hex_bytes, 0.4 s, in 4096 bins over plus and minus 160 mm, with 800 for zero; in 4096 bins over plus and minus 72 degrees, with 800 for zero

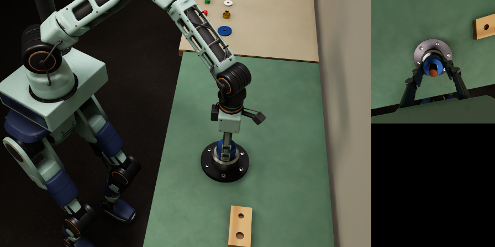R 120 1053 777, 1 100 0, -14 0 -99, 58. Camera 1138, 0 77 63, 100 0 0

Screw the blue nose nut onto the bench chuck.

8008038127FB7FAAC6766
